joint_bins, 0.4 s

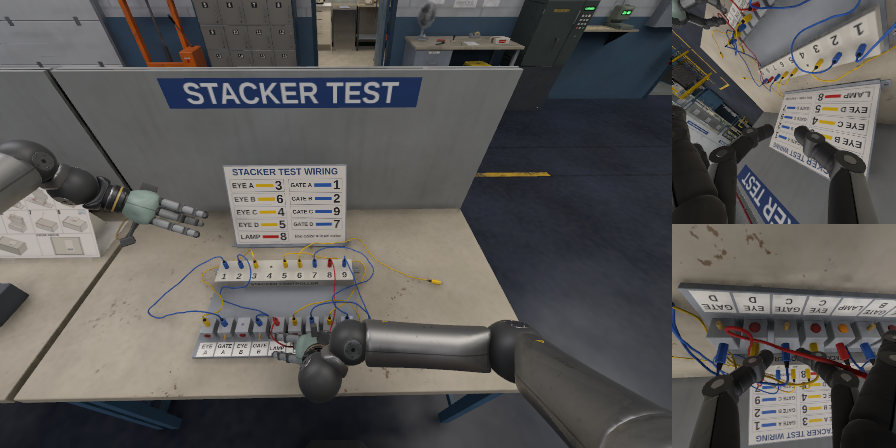R joints 41 17 -88 111 -49 -85 39, 411 58 94, 60 12 -79, -19 98 1, 24, tips 0 -21 145, 23 103 129, 0 20 147, -23 106 126. L joints 78 64 -78 69 -69 40 -22, 615 365 314, 22 -73 -65, 61 62 -49, 23, tips 0 21 145, 23 -102 129, 0 -19 147, -23 -99 133. Torso joints 920. Base. Head 0 45. Camera 138 2 789, 70 0 -71, 0 -100 0

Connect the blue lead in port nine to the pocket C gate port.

41 122 237 153 114 98 9 48 128 128 128 128 128 128 128 128 128 128 126 131 128 127 128 127 128 128 128 46 128 128 128 128 128 128 128 128 128 128 128 128 128 128 128 128 128 128
